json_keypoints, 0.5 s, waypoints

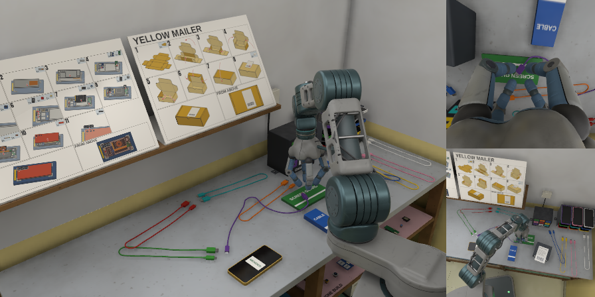R 462 -355 80, -12 3 -99, 85 52 -9, 32, tips 0 -25 158, 26 0 157, 0 25 157, -25 0 158. Base. Camera 37 814 854, 48 -74 -47, -85 -53 -1
{"arm": {"points": [476.9, -359.1, 198.6, 440.2, -368.7, 81.9, 484.2, -342.1, 77.3], "thumb": [0.0, -25.5, 157.6], "index": [26.0, 0.0, 157.5], "middle": [0.0, 25.1, 157.0], "ring": [-25.4, 0.0, 157.9]}, "base": [0.0, 0.0, 0.000]}

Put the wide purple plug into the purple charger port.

{"arm": {"points": [477.6, -368.7, 194.5, 435.1, -352.7, 80.5, 486.2, -351.3, 73.3], "thumb": [0.0, -25.4, 157.6], "index": [26.6, 0.0, 157.5], "middle": [0.0, 25.2, 157.0], "ring": [-25.2, 0.0, 157.9]}, "base": [0.2, 0.0, -0.001]}
